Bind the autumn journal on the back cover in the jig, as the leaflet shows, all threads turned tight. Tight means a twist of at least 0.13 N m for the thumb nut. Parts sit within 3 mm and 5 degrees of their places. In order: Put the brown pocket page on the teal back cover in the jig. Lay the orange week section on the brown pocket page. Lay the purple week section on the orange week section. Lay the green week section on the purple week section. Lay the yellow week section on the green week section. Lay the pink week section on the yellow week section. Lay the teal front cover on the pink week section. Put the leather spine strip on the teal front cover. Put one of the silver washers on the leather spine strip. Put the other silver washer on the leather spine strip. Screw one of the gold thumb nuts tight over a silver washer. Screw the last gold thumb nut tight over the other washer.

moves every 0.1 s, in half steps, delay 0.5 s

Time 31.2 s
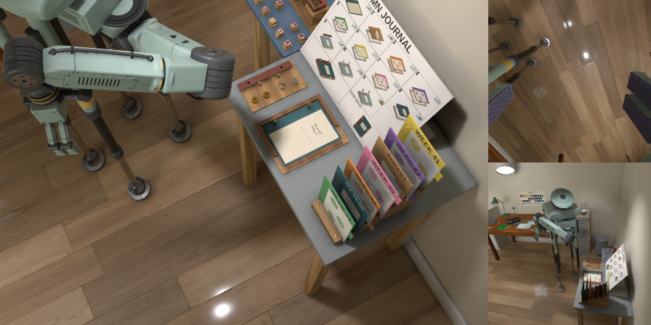C568 R396770382501600500507500400120e474750401

hold
B500499501
B500497503
B501493506
B502489510
B502485513
B502482516
B503479519
B504475522
B504472525
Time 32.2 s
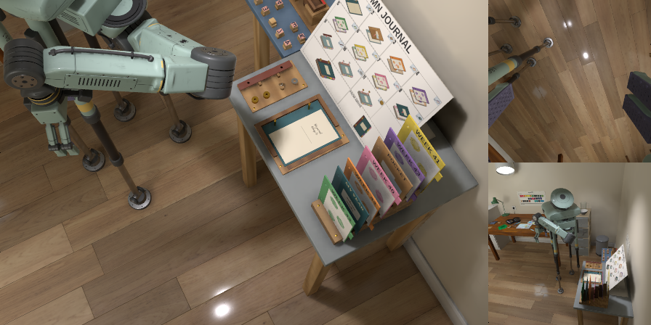C568 R397770381501600500509500400120e474750400

B504469527
B505466530
B506465531
B506463534
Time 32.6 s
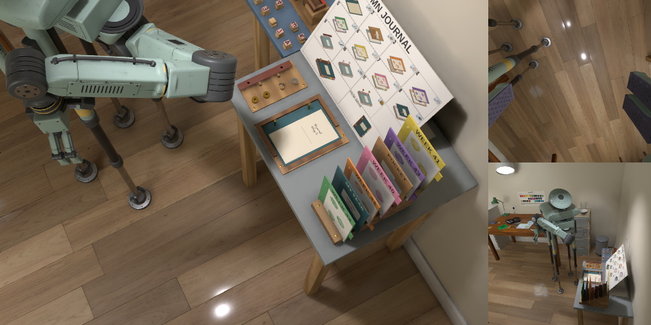C568 R399770375501600500514500401120e476750398

B506460537
B506458537
B507456539
B507455540
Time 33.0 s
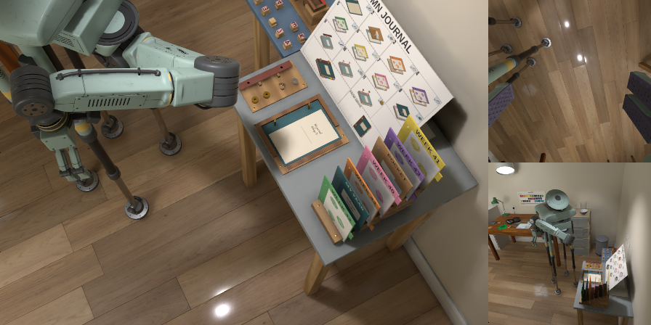C568 R403770365501600500522500402120e478750394

B508455540
B508455540
B508454542
B507454541
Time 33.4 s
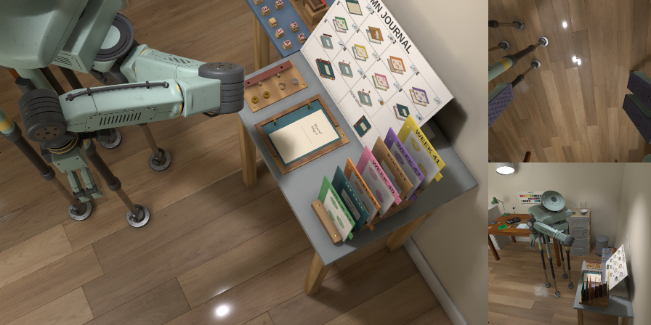C568 R410770353501600500532500405120e481750390

B507455541
B507456540
B507455541
B507456539
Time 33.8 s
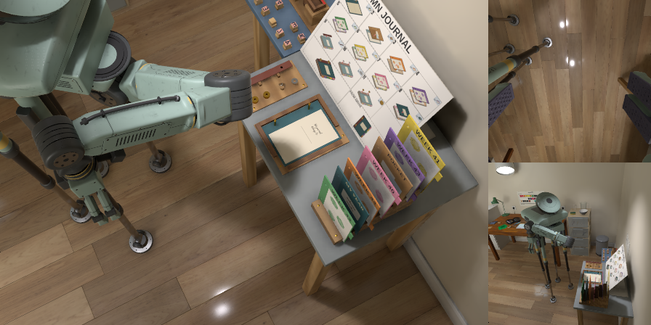C568 R419770341501600500543500410120e485750386

B507458537
B506460535
B506461535
B505464532
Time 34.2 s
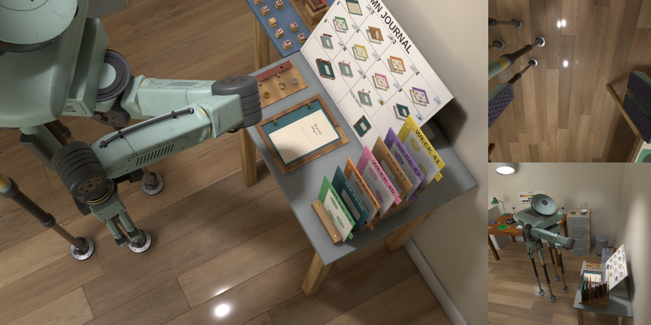C568 R429770330501600500553500416120e489750383

B505467530
B505469528
B504472526
B504475522
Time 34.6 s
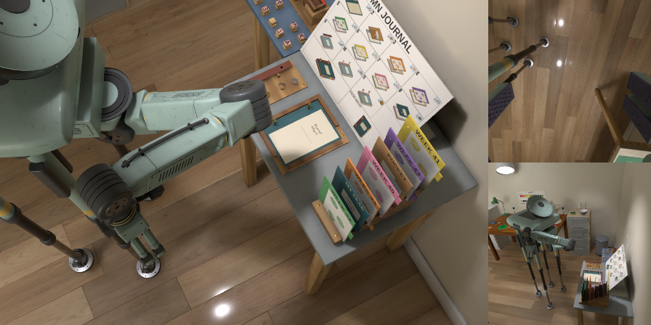C568 R440770321501600500562500422120e494750380

B503478520
B503481517
B502485514
B501488510
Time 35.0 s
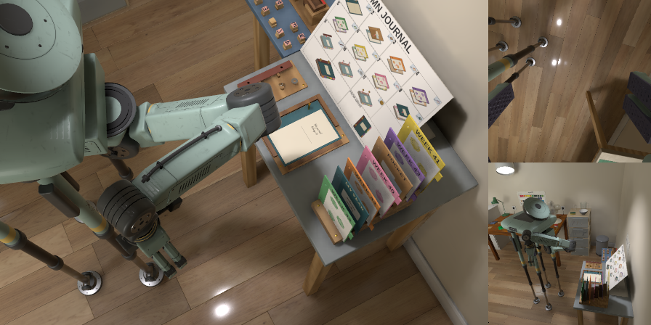C568 R449770314501600500569500428120e497750378

B501492507
hold
hold
hold
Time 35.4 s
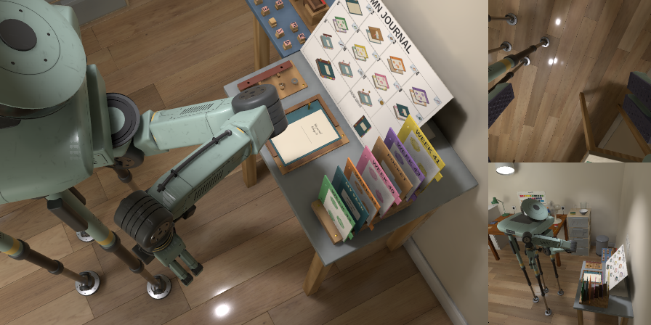C568 R455770311501600500573500431120e500750377

hold
hold
hold
hold
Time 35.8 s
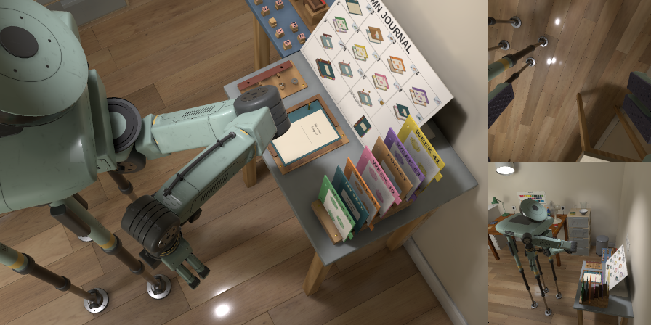C568 R457770310501600500574500433120e500750377

hold
R502502494498500499500
R504506487492498500500e500500508
R507510477486498498500e500500515
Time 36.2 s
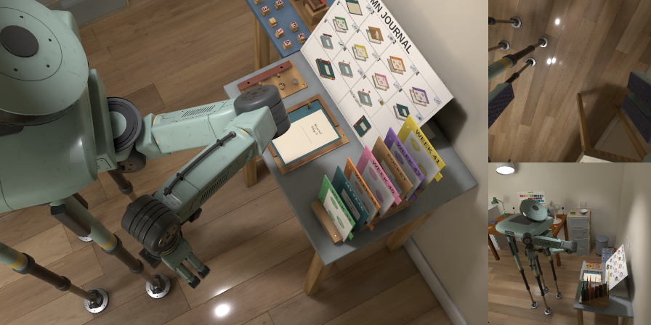C568 R457770310501600500574500433120e500750377

R511512468482498497500e501500519
R517514457476498497500e500500523
R523514449470500495500e499502531
R530510442465500492500e500502535
R533506437460502488500e499502539
R541502431456506485500e497502545
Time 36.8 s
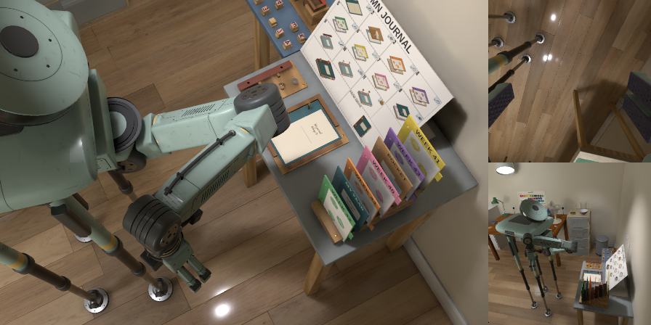C568 R458771306502600494575494434120e500750379

R546494430454510480500e496504549
R549484431449512475500e492504554
R548474435448516470500e491504558
R544466442449522466500e488504561
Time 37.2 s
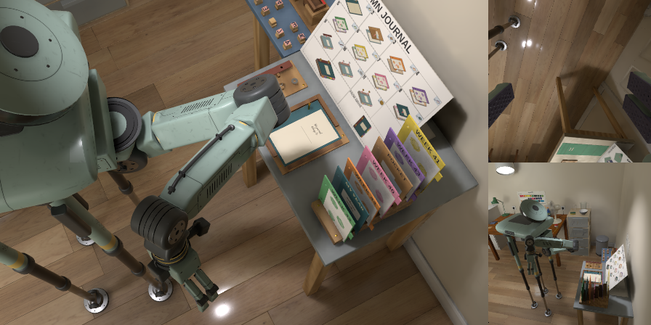C568 R463774295506596472574477437120e500750386

R537458451449526460500e486504563
R526454462450530456500e483506564
R512450474454534451500e481506565
R503454490457536448500e476506568
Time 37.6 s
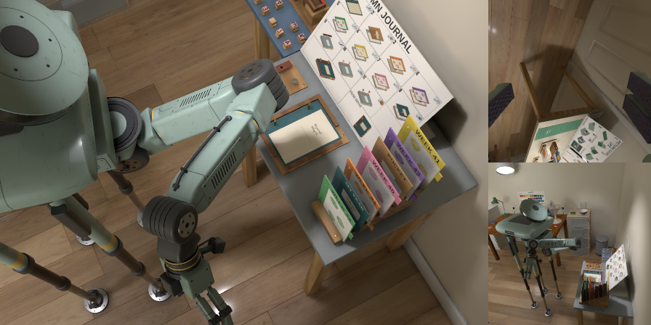C568 R472772280516580442564447444120e499750396

R504458507461538443500e470508575
R516468530467534436500e465514585
R537478552473526429500e454520593
R547488568479520429500e447524595
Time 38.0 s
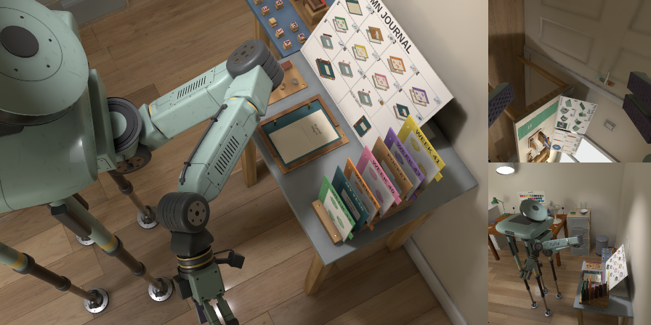C568 R479764271520550416534416458120e495751408

R543498575484516433500e441522589
R533508580489514432500
R520518583492514435500
R508522579497514441500
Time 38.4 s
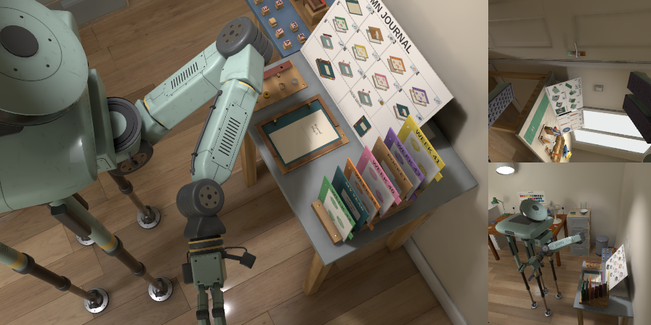C568 R481756274512519402485403480120e488753425

R501526573499512448500
R494532569500512450500
R490532564500512456500e443510539
R488532557502512463500
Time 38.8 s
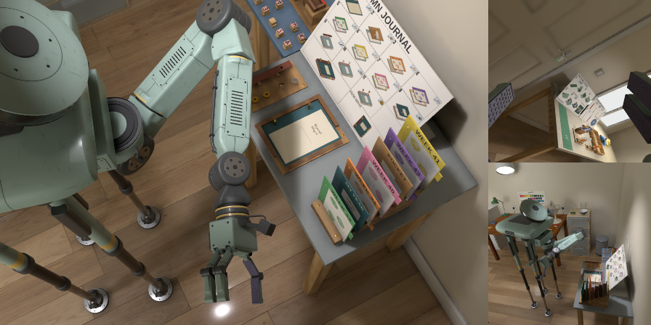C568 R489756290505503400438422494120e474757443

R487528546505510470500
R487524536503508476500
R492520529503506482500
R494512519501504490500
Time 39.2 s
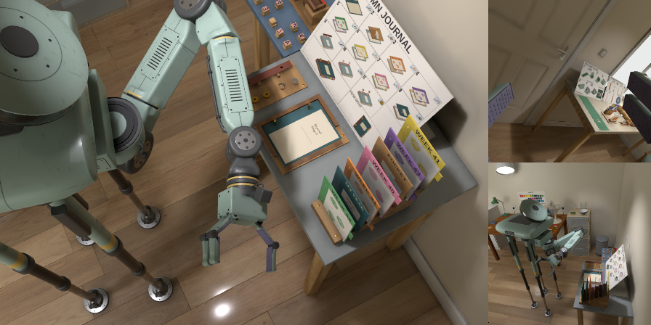C568 R489762305497501400413451502120e462761454

R497506510502502494500
hold
hold
R500500500
